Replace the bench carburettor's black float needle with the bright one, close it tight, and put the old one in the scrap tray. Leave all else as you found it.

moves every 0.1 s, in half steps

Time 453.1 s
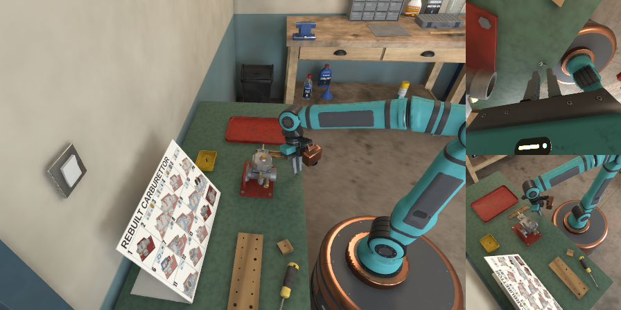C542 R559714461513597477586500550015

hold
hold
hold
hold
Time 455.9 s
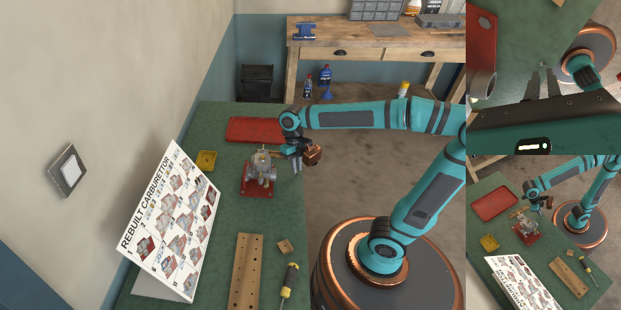C542 R559714461513597477586500550015

hold
hold
hold
hold
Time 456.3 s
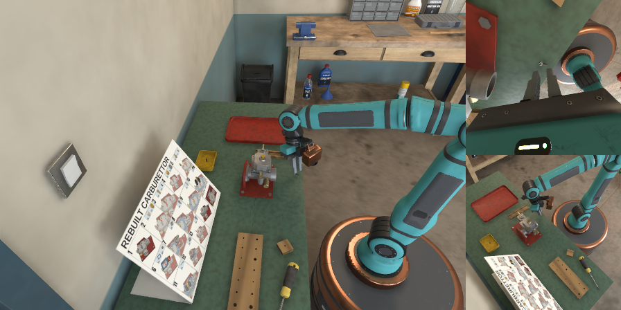C542 R559714461513597477586500550015

hold
hold
hold
hold
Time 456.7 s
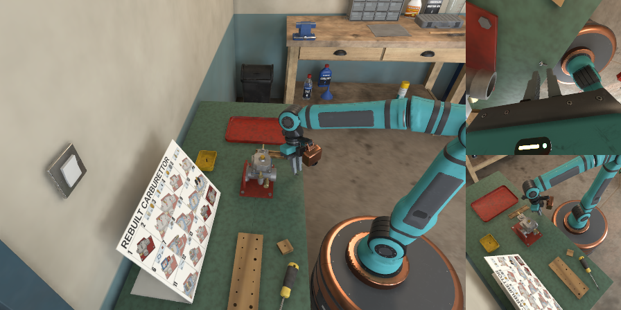C542 R559714461513597477586500550015

hold
hold
hold
hold
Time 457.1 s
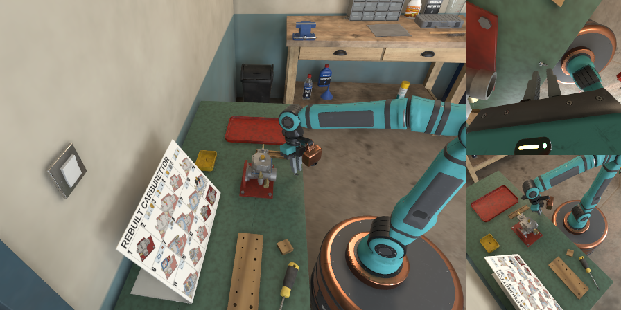C542 R559714461513597477586500550015

hold
hold
hold
hold
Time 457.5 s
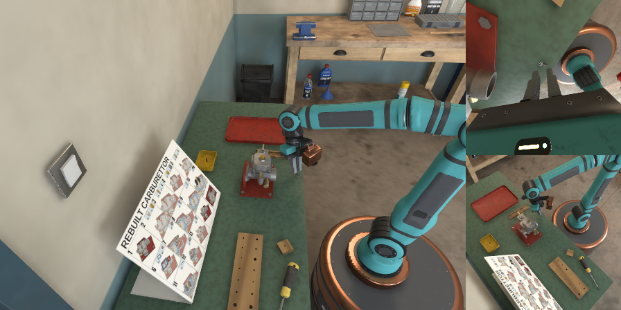C542 R559714461513597477586500550015

hold
hold
hold
hold
